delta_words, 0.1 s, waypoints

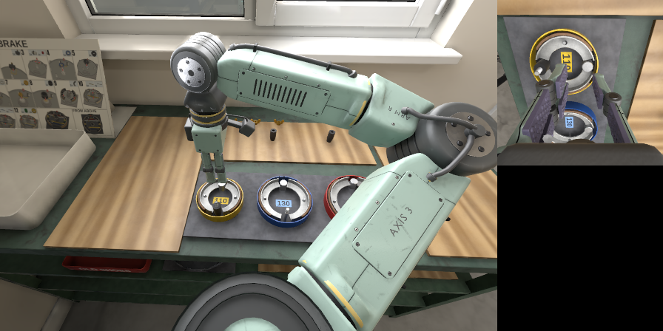R -73 385 333, 0 100 -1, 4 1 100, 32. Base. Camera 493, 0 74 67, 100 0 0

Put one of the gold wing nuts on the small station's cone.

R right 1 away 37 tipaway 0 B500500500
